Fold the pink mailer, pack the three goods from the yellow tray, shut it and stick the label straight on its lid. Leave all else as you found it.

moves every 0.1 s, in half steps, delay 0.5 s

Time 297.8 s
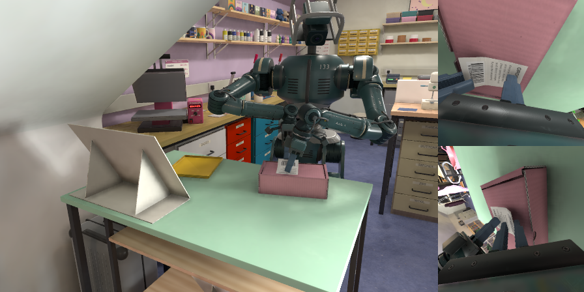C517 R563599529482570431519571568014e499547571 L559601510471595508473500404000e646569522

R424476514530500493500 L512498542
R417474505533500489500 L509516530
R416472501535500490500 L503526516
R417470497532500491500 L503518505
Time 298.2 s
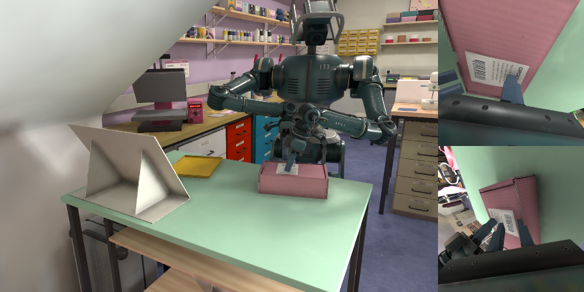C517 R561597536482573434519568570032e499542569 L559600511471595508473500404000e646569522

R422472496532500491500 L503510505
R434480496532500491500 L505496512
R454486498530500491500 L507482523
R477490501520500496500 L510482535
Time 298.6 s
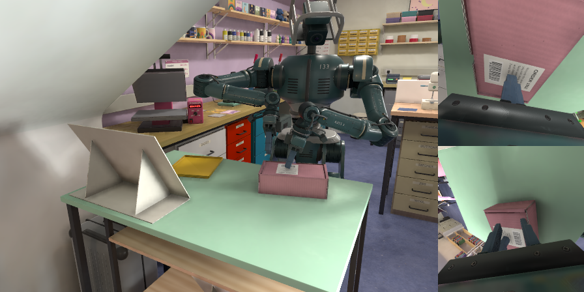C517 R544592538487587452523550584040e483531586 L561601518470595508473500404000e648571524

L513498544
L510518535
L503528516e511510506
L501520504
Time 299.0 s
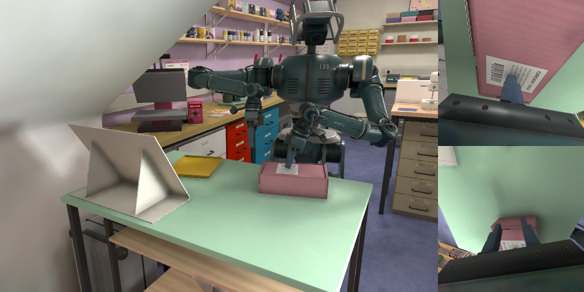C517 R530587537492595471525530592040e476523600 L561601520470595508473500404000e649572524

L502508501
L505488497
L510464495
L528444486
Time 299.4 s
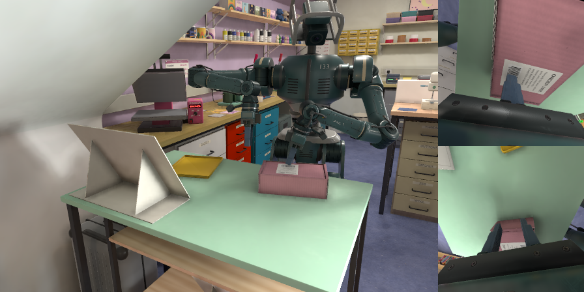C517 R527586537494598480526521594040e476522600 L563601528470595508473500404000e650574526

L551440478
L568452471
L577466468500500500540
L582474467
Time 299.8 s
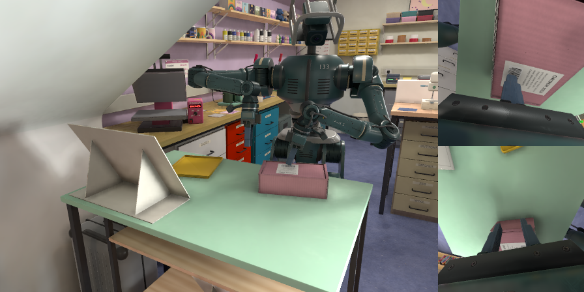C517 R527586537494598480526521594040e476522600 L564600528471595509473500404000e651574525

L584476468e576480499
L584476468e577476501
L579476469
L565480474
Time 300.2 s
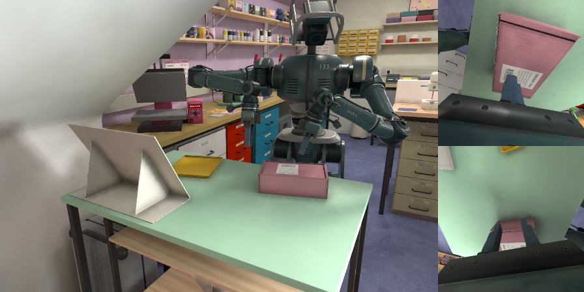C517 R527586537494598480526521594040e476522600 L576588523470595508473500404000e658570522

L546486481
L524494491
hold
hold
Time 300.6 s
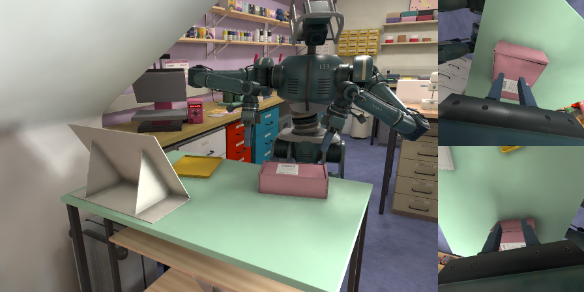C517 R527586537494598480526521594040e476522600 L594583515470595508473500404034e675566522

hold
L500500500
hold
hold
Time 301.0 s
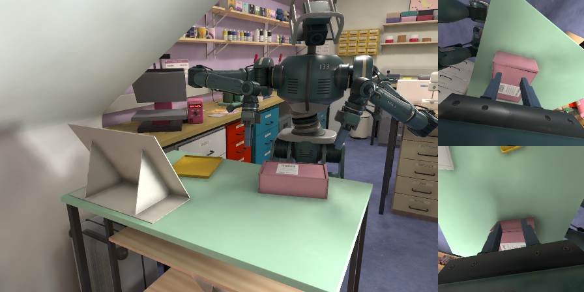C517 R527586537494598480526521594040e476522600 L603580512470595508473500404040e684563524

hold
hold
hold
hold
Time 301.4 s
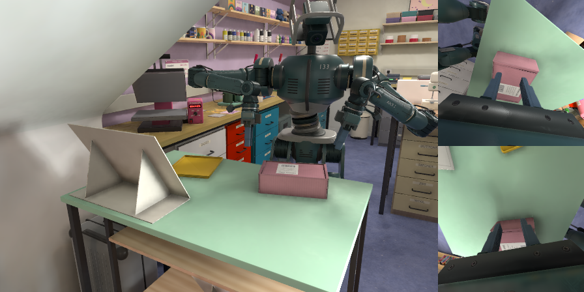C517 R527586537494598480526521594040e476522600 L603580512470595508473500404040e684564524

hold
hold
hold
hold
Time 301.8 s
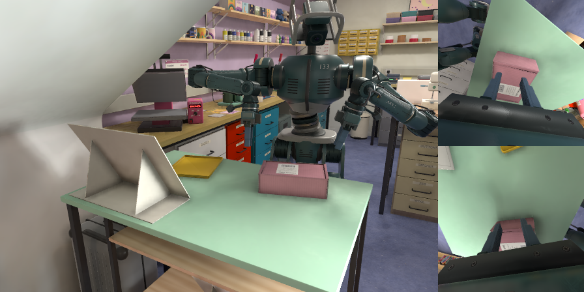C517 R527586537494598480526521594040e476522600 L603580512470595508473500404040e684563524

done
